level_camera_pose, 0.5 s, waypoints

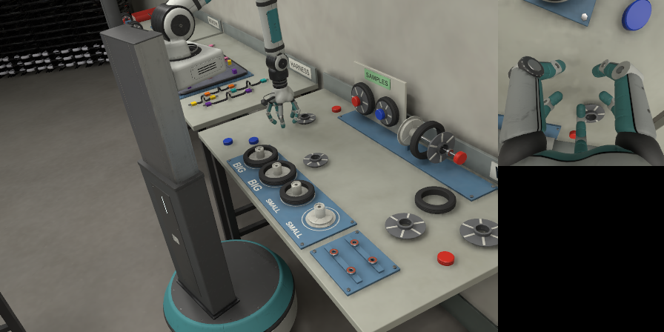R 6 869 1723, -1 100 0, 20 1 98, 75, tips 0 -51 147, 40 -13 147, 25 34 147, -26 36 147, -40 -13 147. Base. Camera 957, -9 53 85, 99 17 0
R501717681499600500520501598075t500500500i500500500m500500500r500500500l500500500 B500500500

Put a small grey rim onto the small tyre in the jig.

R516718701500600500519500598058t500511500i496501500m497497500r503495500l504501500
